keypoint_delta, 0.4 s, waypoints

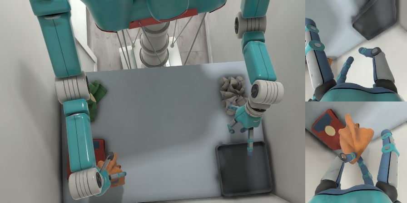R -171 874 -158, 1 99 -14, 28 -14 -95, 0, tips 0 -5 123, 76 0 122, 0 8 125, -75 0 122. L 303 883 12, -11 86 -50, 98 18 9, 22, tips 0 17 123, 96 0 109, 0 -18 123, -96 0 109. Base. Camera 1932, 0 99 13, 100 0 0

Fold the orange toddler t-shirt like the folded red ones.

R435501487503499491498497490t500532470i500500500m500456447r500500500 L500500500i499500501m500500500r500500500 B500500500
